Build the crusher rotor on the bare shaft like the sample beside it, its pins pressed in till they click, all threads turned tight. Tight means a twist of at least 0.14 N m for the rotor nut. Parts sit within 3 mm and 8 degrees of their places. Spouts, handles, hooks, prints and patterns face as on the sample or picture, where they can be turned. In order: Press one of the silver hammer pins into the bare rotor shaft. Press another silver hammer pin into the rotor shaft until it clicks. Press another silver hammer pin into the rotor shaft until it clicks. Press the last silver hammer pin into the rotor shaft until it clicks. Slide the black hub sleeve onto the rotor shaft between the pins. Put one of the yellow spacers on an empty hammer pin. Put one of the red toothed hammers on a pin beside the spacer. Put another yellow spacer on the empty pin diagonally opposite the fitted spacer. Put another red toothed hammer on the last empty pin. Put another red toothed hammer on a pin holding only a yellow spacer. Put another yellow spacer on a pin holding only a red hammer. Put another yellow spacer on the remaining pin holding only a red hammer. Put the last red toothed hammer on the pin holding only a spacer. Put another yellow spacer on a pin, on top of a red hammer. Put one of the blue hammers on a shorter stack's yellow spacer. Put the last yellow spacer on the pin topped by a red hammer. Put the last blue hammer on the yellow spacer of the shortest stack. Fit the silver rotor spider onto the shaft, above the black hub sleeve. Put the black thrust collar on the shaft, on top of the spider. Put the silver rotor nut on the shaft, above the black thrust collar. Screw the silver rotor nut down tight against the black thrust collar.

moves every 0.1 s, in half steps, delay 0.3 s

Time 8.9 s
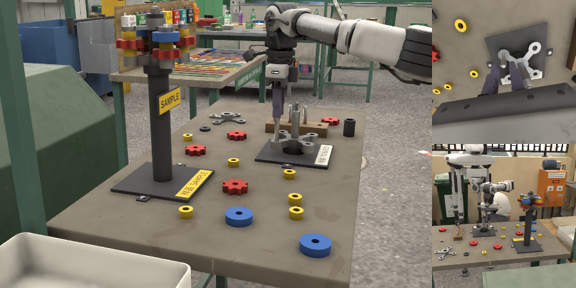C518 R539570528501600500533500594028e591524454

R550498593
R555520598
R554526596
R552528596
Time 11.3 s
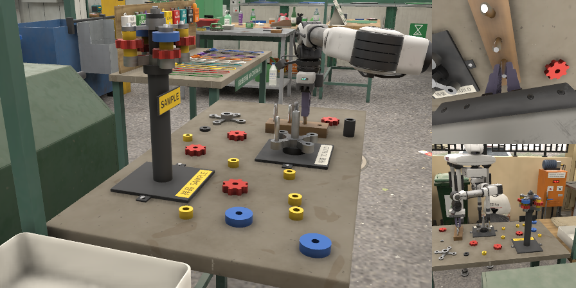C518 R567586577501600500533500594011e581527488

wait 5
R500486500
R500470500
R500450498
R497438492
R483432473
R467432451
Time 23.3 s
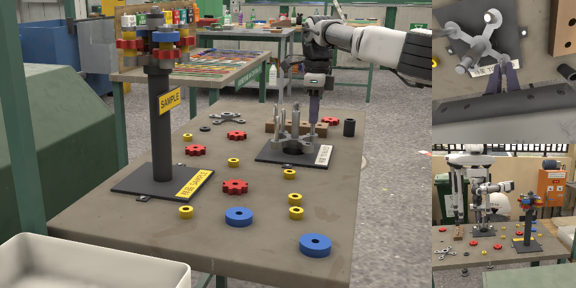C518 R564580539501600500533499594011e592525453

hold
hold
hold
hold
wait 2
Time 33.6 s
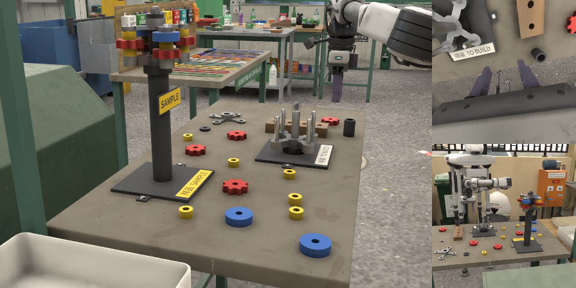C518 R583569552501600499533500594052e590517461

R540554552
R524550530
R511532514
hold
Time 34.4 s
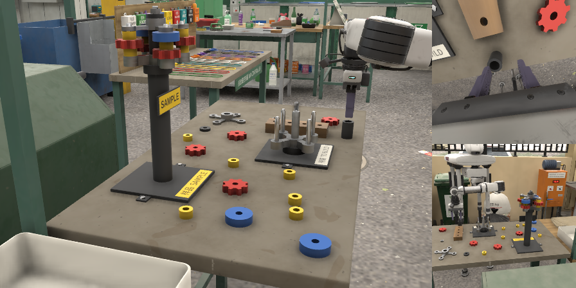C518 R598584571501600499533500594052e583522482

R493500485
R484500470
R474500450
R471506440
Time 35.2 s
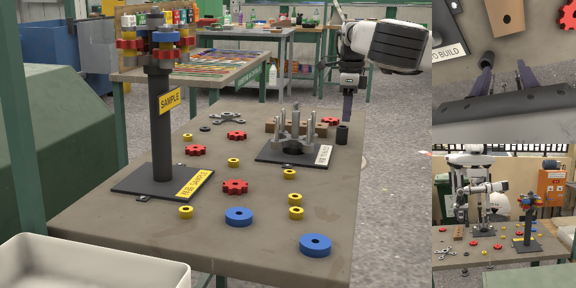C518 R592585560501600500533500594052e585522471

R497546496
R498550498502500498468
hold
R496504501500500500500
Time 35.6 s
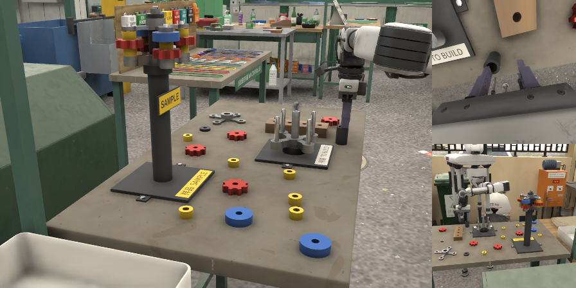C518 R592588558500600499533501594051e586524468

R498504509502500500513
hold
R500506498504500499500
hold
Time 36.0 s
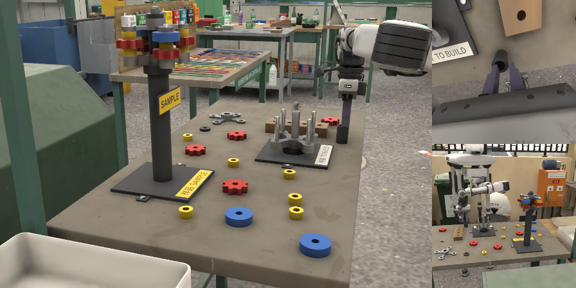C518 R591588557499600495533505594019e585523469

R498506500
R498506500
R498504500
R500502502
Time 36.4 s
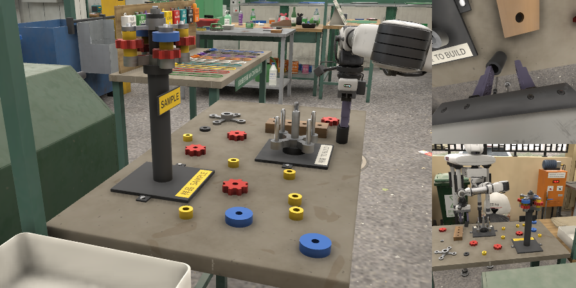C518 R591588558500600496533504594048e585523469

R500500502
R500498500
R500498500500500500504
hold
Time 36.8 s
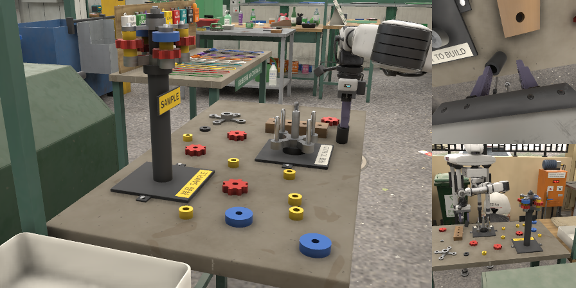C518 R591588557500600496533504594048e586523469

hold
hold
R500496500
R500486500
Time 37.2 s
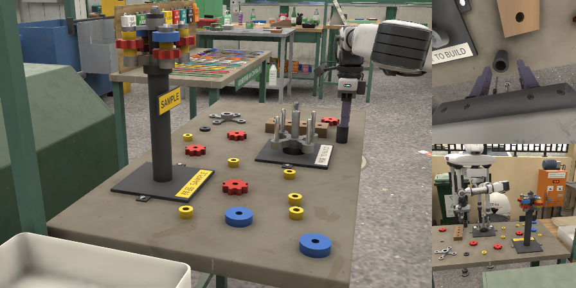C518 R591588557500600496533504594052e586523469

R500476500
R500470500
R500474500
R500486500
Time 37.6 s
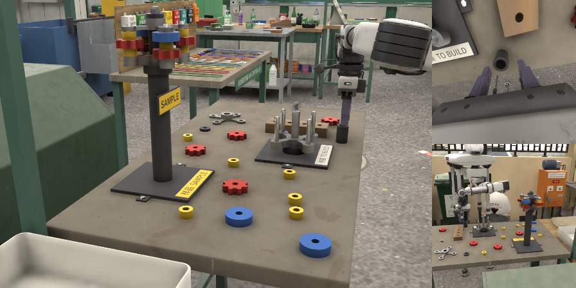C518 R591586558500600496533504594052e586522469

hold
hold
R497510496502500500500
R493522493504500499500
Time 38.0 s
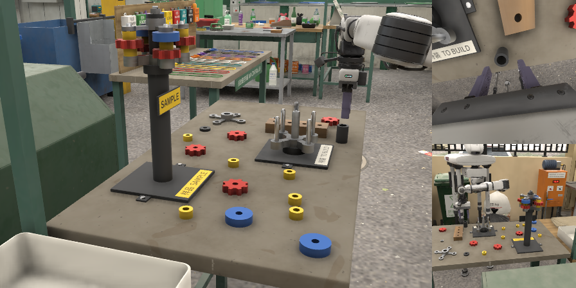C518 R591582557500600496533504594052e586520469

R493538493506500499500
R493548497506500499500
R498546500
R498538500502500500471
R500524500
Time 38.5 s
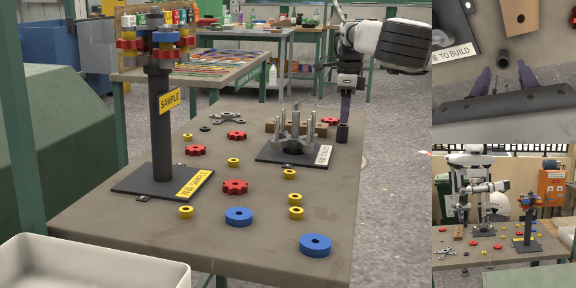C518 R590586557500600499533501594052e586523467

R500512500
R500504500
hold
R500502500500500500490
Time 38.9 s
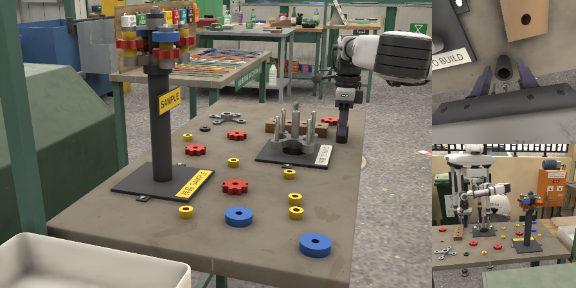C518 R590594557501600501533499594042e586527466

hold
hold
hold
R500482500
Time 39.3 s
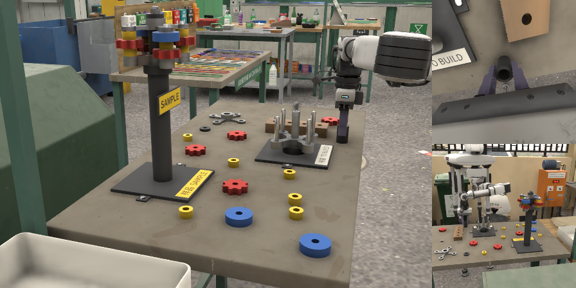C518 R590594557501600501533499594029e586527466

R498460498
R488430492
R477408486
R458404473
R444410463
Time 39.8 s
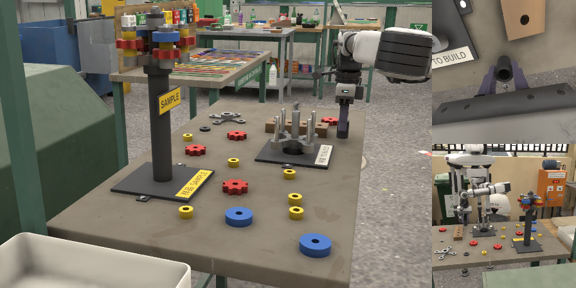C518 R589589556501600501533499594029e586525465

R429422454
R420432450
R415438446
R417442446
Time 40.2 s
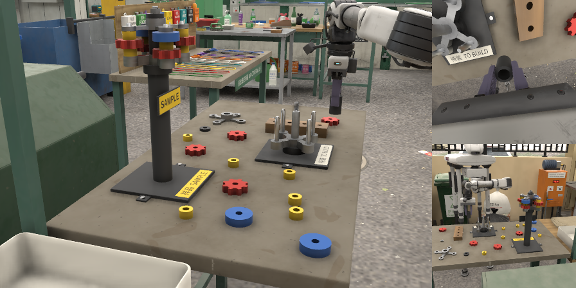C518 R580570550501600501533499594029e590518461

R419452448498500500500
R424466451
R445494465
R468518481
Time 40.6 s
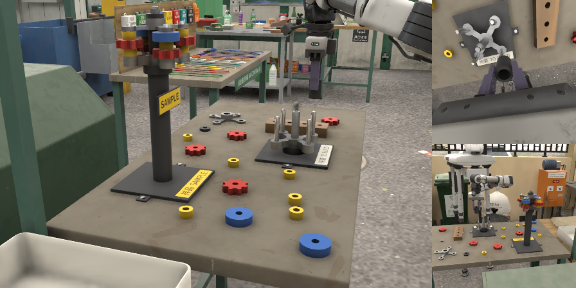C518 R562557540501600501533499594029e593514456

R489520494500500500500
R498508498
R500500500
hold
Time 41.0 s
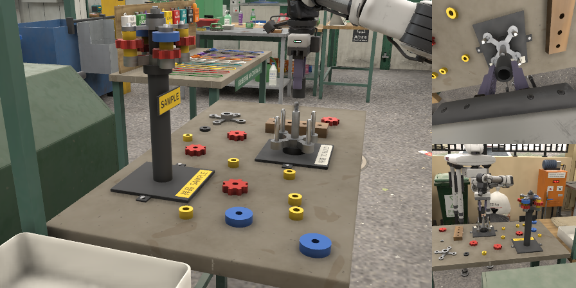C518 R552557533501600500533499594029e594514454

R500502500
R500514500
R498528500
R498536500
R500538500
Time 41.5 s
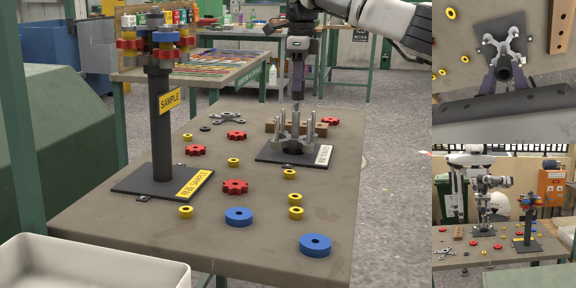C518 R552558533501600500533499594029e594515454

R500540500
R500544500
R500554500
R500562500
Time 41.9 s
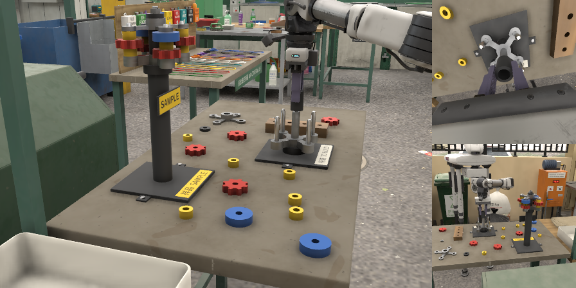C518 R552565533501600500533499594029e593519453

R500558500
R500548500500500500510
R500528500500500500507
R500512500500500500511
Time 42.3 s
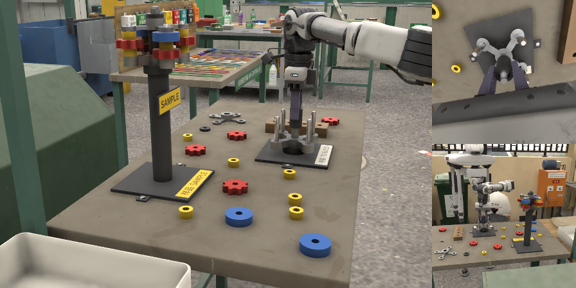C518 R551577533501600500533499594029e592524452

hold
hold
hold
hold
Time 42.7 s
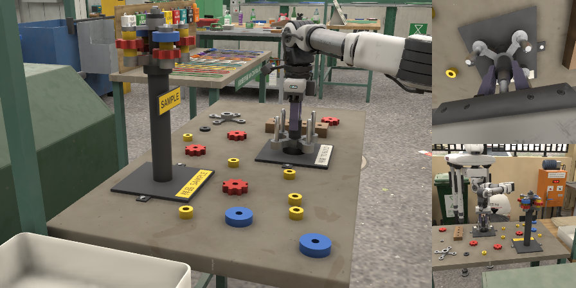C518 R551582533501600500533499594036e592527452

hold
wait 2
R500484500500500500507
R500464500
R500438500
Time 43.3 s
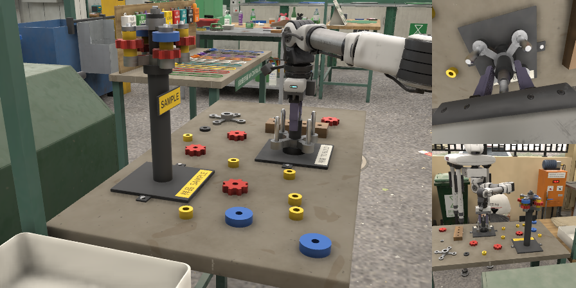C518 R552582533501600500533499594040e592527452

R502418498
R501404496
R497406486
R492434465
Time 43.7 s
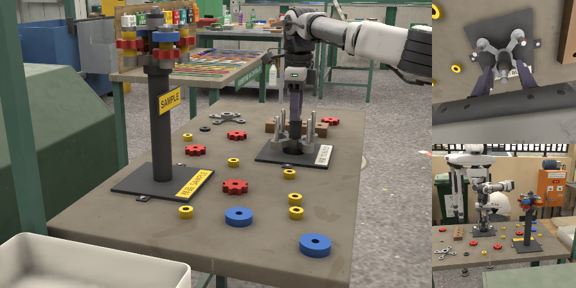C518 R551573533501600500533499594047e592524452

R487470441
R482510424
R480540414
R479558410
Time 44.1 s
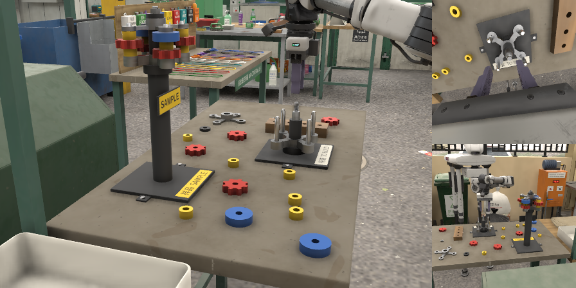C518 R550557528501600500533499594047e595516452

R480562412
R481568418
R483576428
R485586442
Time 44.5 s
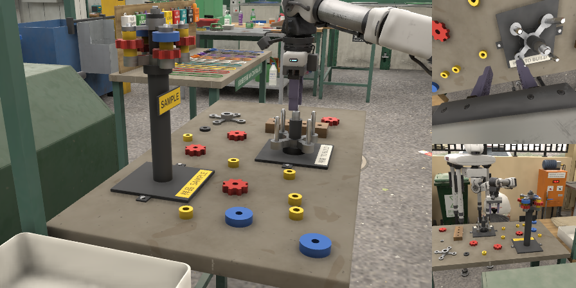C518 R546565511501600501533499594047e600520441

R490590457
R495580474
R498562490
R500536498
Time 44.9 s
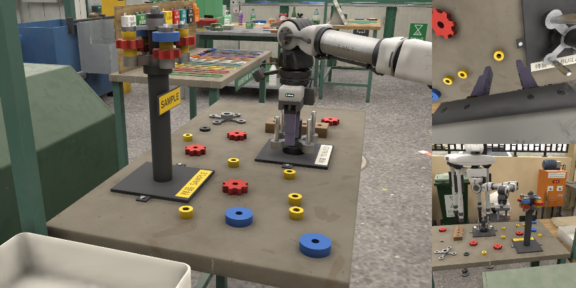C518 R543582497501600501533499594047e606529433

hold
hold
hold
R500510500
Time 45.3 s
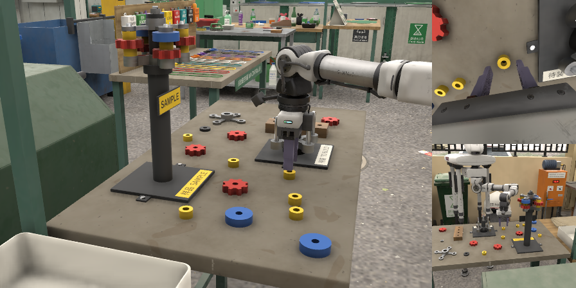C518 R542593495501600501533499594047e607536431

R500520500
R500528500
R498528500498500500471
R498522500
R500512500
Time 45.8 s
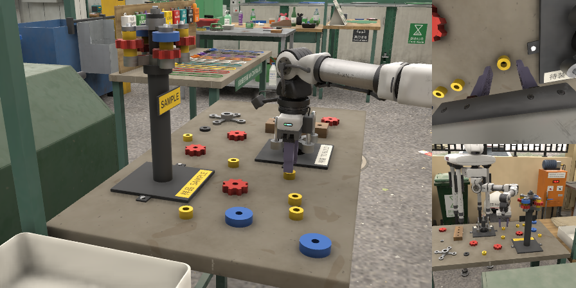C518 R542595495501600501533499594047e607537431

hold
hold
R500500500500500500481
hold
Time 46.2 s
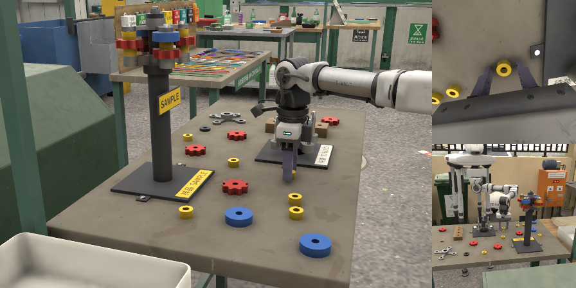C518 R542599495501600500533500594047e607539431

hold
hold
R500482500
R500460502
R498432513
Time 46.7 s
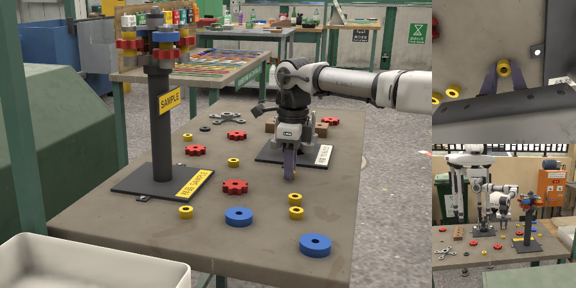C518 R542599495501600500533500594025e607539431

R497414527
R497408547
R494414566502500500500
R491424583
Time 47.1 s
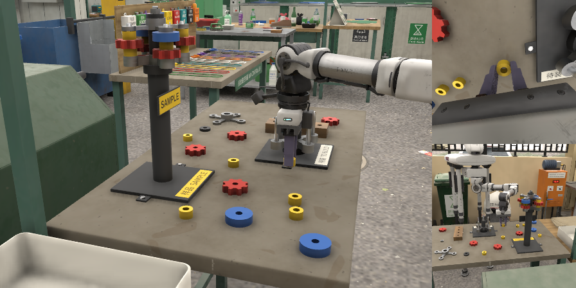C518 R542589496501600500533500594025e606535432

R491436593
R491454595
R492470587
R493498562
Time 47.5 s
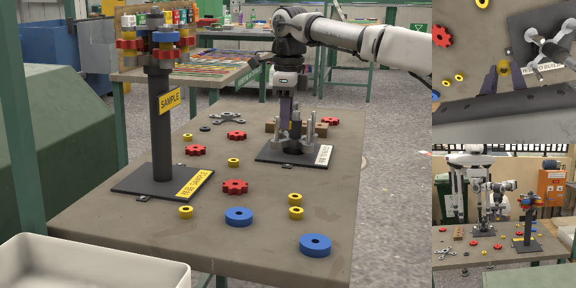C518 R541572511501600500533499594025e600525440

R496520535
R498522513
hold
R500500500
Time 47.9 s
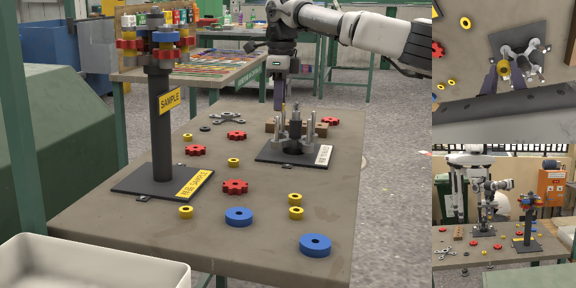C518 R539568526501600500533500594025e592521453

hold
R500502500
R500510500
R500520500
R500530500
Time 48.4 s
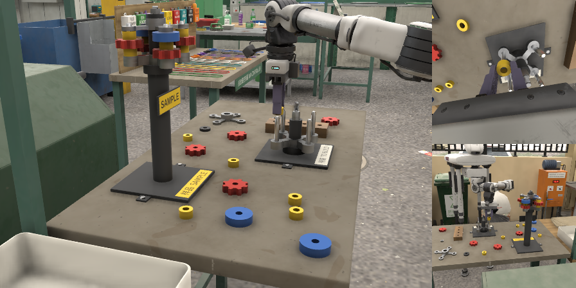C518 R539570527501600500533499594025e592523454

R500538500
R498548500
R498554500
R500550500
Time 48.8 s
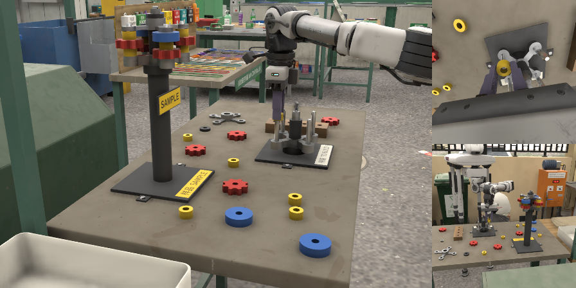C518 R539575527501600500533499594025e592525454

R500540500500500500510
R500524500500500500507
R500512500500500502510
hold
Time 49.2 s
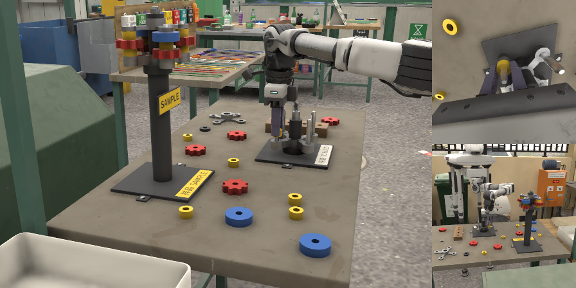C518 R539585527501600500533499594025e591530453

hold
hold
hold
hold
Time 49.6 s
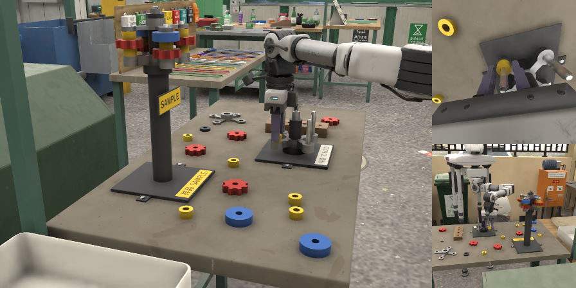C518 R539588527500600500533499594033e591531453

R500484500500500500540
R496468503
R478460512500496500500
R455462522500494498500
R431480535500492498500
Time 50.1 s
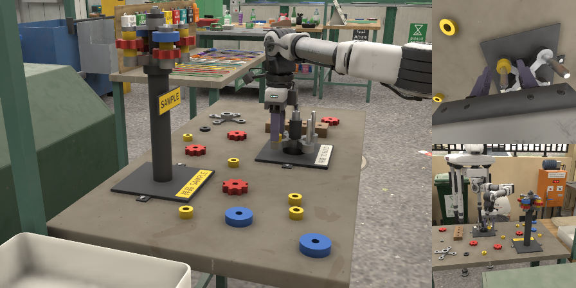C518 R539586527500600501533499594056e591531453

R417500546498492500500
R420514562498492500500
R433518575500492502500
R455518588500492502500
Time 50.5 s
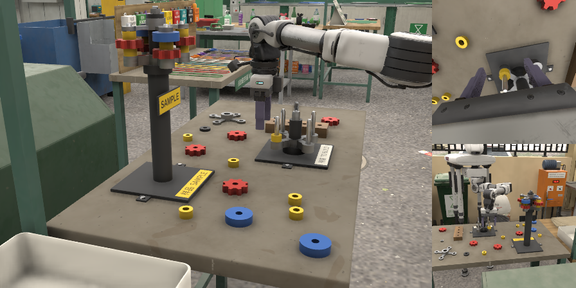C518 R528580533501600500529499596075e587527461

R475520596500492502500
R492524601500492502500
R501532593500492502500
R502542567500494500500
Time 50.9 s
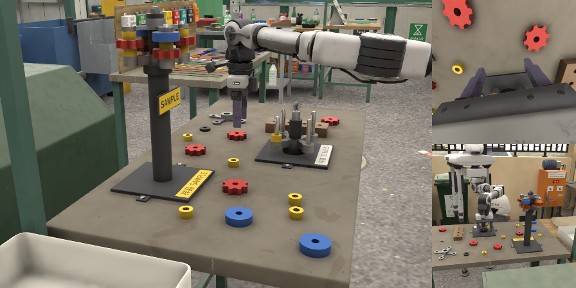C518 R516583549501600500523500597075e581529484

R501546538500494500500
R501530516
R501510506
hold
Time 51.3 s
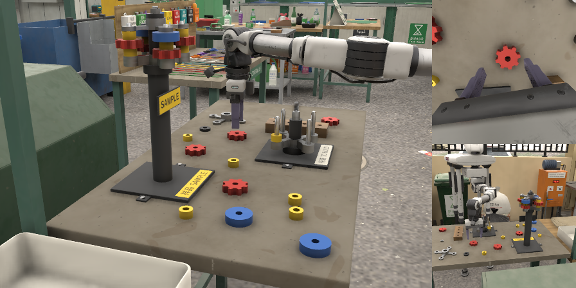C518 R516590566501600500518500598075e581533502

hold
R498510500
R498520502
R500528502
R500528500500500500472
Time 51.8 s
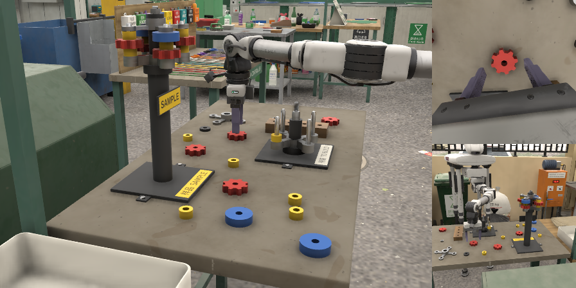C518 R516593567501600500517500599075e581535504

R500522498
R500514500
hold
hold
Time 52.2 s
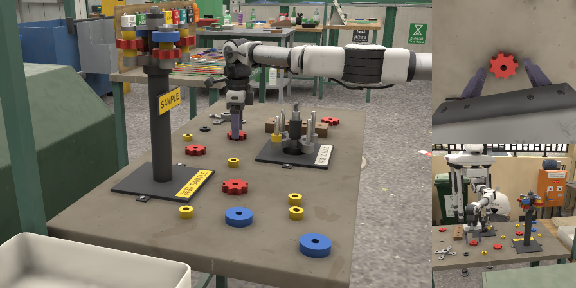C518 R516597567501600500517500599075e581537504

R500502500500500500490
R500502500500500500490
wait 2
R500486500
R502470500500502500500
R506442497500504500500
R514422489500506500500
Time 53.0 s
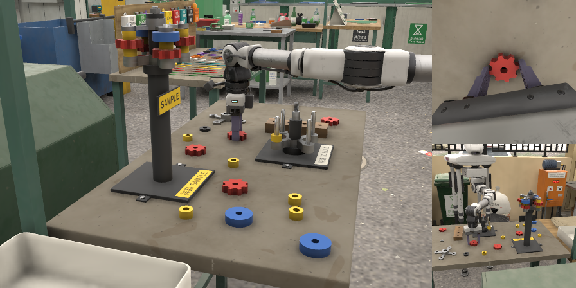C518 R516599567501600500517500599055e581538504

R529412480500508502500
R543416470500510500500
R556426459500510500500
R565438454500508498500e510474413
